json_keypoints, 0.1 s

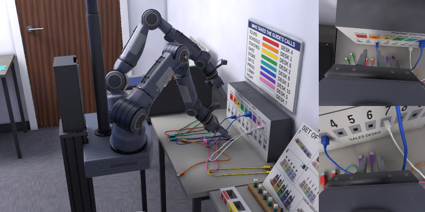R 560 5 38, 72 -13 -68, -18 -98 0, 28. L 594 151 190, 50 -1 -87, -1 -100 0, 28. Base. Camera -92 -1559 938, 18 90 -40, 98 -21 -3
{"right": {"points": [473.4, 21.3, 119.8, 564.0, 28.9, 38.0, 555.4, -18.1, 38.0]}, "left": {"points": [534.2, 152.0, 293.4, 594.0, 127.2, 189.6, 594.6, 174.9, 189.6]}, "base": [0.0, 0.0, 0.000]}

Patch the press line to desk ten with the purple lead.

{"right": {"points": [479.8, 26.3, 106.2, 570.7, 28.8, 24.3, 559.5, -17.6, 24.3]}, "left": {"points": [534.3, 151.8, 293.2, 594.2, 127.2, 189.5, 594.8, 174.9, 189.4]}}
